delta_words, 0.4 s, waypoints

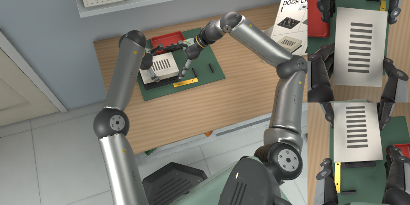R 156 885 551, -56 82 -15, -32 -4 95, 126, tips 0 -78 145, 23 74 147, 0 74 147, -23 74 147. L 57 885 519, 42 90 13, 31 -1 -95, 99, tips 0 60 145, 23 -57 146, 0 -57 146, -23 -57 146. Base. Camera 967, 6 93 37, 100 -7 0

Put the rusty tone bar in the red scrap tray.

R right 7 up 20 away 3 tipnear 2 tipright 1t500502500i500500500m500500500r500500500 L left 154 up 15 near 50 tipaway 0 close 15t500464498i500525500m500525500r500525500 B500500500
